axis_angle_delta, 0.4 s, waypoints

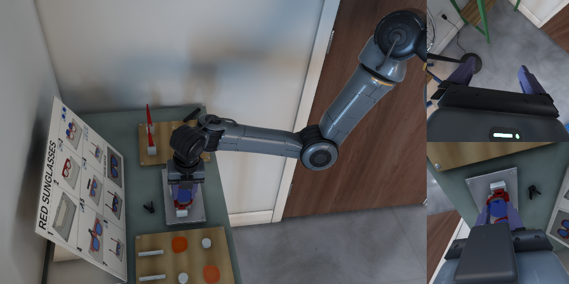R 401 -572 876, 1 -7 -100, 70 -71 5, 39. L 476 46 945, -10 -51 -85, -97 25 -3, 94. Base. Camera 951 -108 1811, -58 -40 -71, -60 80 4

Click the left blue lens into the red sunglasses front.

right position: 0.0 0.1 -0.7; rotation: -0.54 -0.82 -0.18 1.6; gripper: 5.4
left position: 0.0 0.0 0.0
base: 0.0 0.0 0.0
